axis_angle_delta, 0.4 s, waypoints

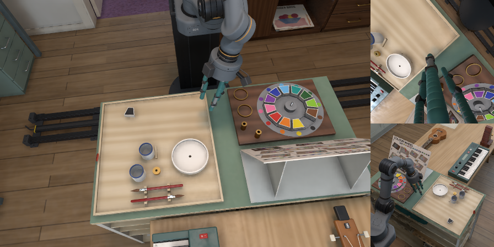R 536 -14 118, 11 -25 -96, -99 5 -13, 53. Base. Camera 1062 -107 880, -50 -1 -87, 10 99 -7

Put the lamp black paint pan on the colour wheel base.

position: -2.6 -14.6 -0.6; rotation: -0.22 0.57 0.79 12.3
